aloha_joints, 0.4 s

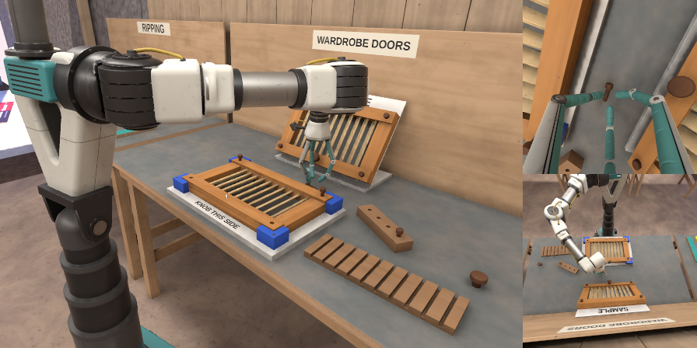R joints 92 45 -103 69 -86 75 -134, 648 -285 41, 3 2 -100, 92 -40 2, 26, tips 0 -20 199, 17 9 200, -17 10 199. Torso joints 319. Base. Camera -345 -696 549, 77 48 -42, 53 -85 0
[1.613, 0.788, -1.802, 1.199, -1.493, 1.306, -2.332, 0.15, 0.000, -0.020, 0.199, 0.017, 0.009, 0.200, -0.017, 0.010, 0.199, 0.319, 0.000, 0.000, 0.000]

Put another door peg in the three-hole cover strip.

[1.631, 0.766, -1.818, 1.236, -1.543, 1.315, -1.740, 0.15, 0.000, -0.020, 0.199, 0.017, 0.009, 0.200, -0.017, 0.010, 0.199, 0.319, 0.000, 0.000, 0.000]
